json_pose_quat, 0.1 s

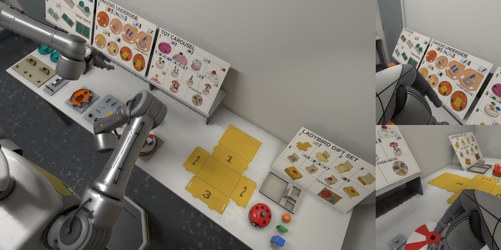R 515 -4 968, 55 29 -78, 43 -90 -2, 9, tips 16 33 134, 16 68 135, 7 48 67, -11 47 60. L 602 202 1263, 55 -27 -79, -44 -90 0, 15, tips 15 -29 134, 16 -73 135, 7 -47 80, -11 -43 71. Base. Camera 201 -449 2015, 41 24 -88, 57 -82 4
{"right": {"position": [0.515, -0.004, 0.968], "rotation": [0.085, -0.921, -0.207, -0.320], "gripper": 0.009, "thumb": [0.016, 0.033, 0.134], "index": [0.016, 0.068, 0.135], "middle": [0.007, 0.048, 0.067], "ring": [-0.011, 0.047, 0.060]}, "left": {"position": [0.602, 0.202, 1.263], "rotation": [0.072, 0.922, -0.212, 0.316], "gripper": 0.015, "thumb": [0.015, -0.029, 0.134], "index": [0.016, -0.073, 0.135], "middle": [0.007, -0.047, 0.080], "ring": [-0.011, -0.043, 0.071]}, "base": [0.000, 0.000, 0.000]}

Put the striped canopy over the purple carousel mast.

{"right": {"position": [0.515, -0.004, 0.958], "gripper": 0.000, "thumb": [0.014, 0.041, 0.132], "index": [0.018, 0.060, 0.133]}}
